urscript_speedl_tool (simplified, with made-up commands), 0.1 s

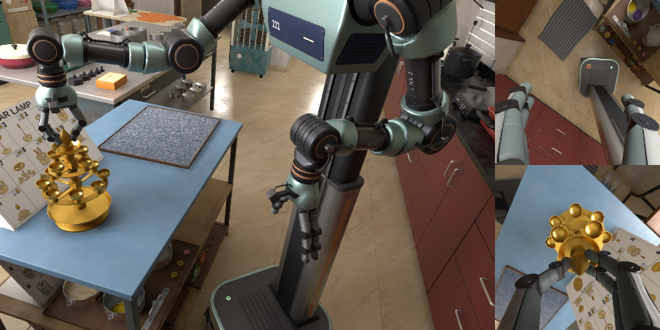R -436 469 772, 0 100 0, -91 0 -41, 16, tips 0 -16 145, 12 18 146, -12 16 146. L 152 510 529, 0 100 0, -43 0 90, 126, tips 0 75 145, 12 -74 147, -12 -74 147. Base. Camera 1526, 6 55 83, 99 -10 0

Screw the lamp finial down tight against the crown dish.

right: speedl(in_tool([0.004, -0.006, 0.001, 0.03, -0.03, 2.14]), a=5)
right: rq_move(252)
right: set_thumb([0.000, 0.000, 0.000])
right: set_index([0.000, 0.000, 0.000])
right: set_middle([0.000, 0.000, 0.000])
left: speedl(in_tool([0.000, 0.000, 0.000, 0.00, 0.00, 0.00]), a=5)
left: rq_move(0)
left: set_thumb([0.000, 0.000, 0.000])
left: set_index([0.000, 0.000, 0.000])
left: set_middle([0.000, 0.000, 0.000])
set_base([0.000, 0.000, 0.00])
